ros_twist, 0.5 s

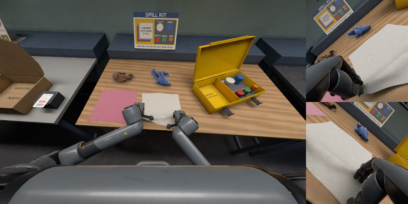R 414 -155 17, 2 0 -100, 100 -6 2, 47, tips 17 15 123, 26 78 125, 6 78 125, -13 40 66. L 442 75 62, 0 1 -100, -100 5 0, 0, tips 17 -38 124, 24 -52 125, 6 -51 125, -14 -43 56. Base. Head 0 55. Camera 122 0 660, 57 0 -82, 0 -100 0

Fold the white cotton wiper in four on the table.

right_twist: {linear: {x: 0.000, y: 0.000, z: 0.000}, angular: {x: 0.00, y: 0.00, z: 0.00}}
right_gripper: {position: 0.023}
right_thumb: {thumb_x: 0.001, thumb_y: 0.014, thumb_z: 0.000}
right_index: {index_x: -0.001, index_y: -0.016, index_z: -0.001}
right_middle: {middle_x: 0.000, middle_y: -0.016, middle_z: -0.002}
right_ring: {ring_x: 0.000, ring_y: 0.000, ring_z: 0.000}
left_twist: {linear: {x: 0.000, y: 0.000, z: 0.000}, angular: {x: 0.00, y: 0.00, z: 0.00}}
left_gripper: {position: 0.000}
left_thumb: {thumb_x: 0.000, thumb_y: 0.000, thumb_z: 0.000}
left_index: {index_x: 0.000, index_y: 0.000, index_z: 0.000}
left_middle: {middle_x: 0.000, middle_y: 0.000, middle_z: 0.000}
left_ring: {ring_x: 0.000, ring_y: 0.000, ring_z: 0.000}
cmd_vel: {linear: {x: 0.000, y: 0.000}, angular: {z: 0.000}}
head: {pan: 0.00, tilt: 0.00}
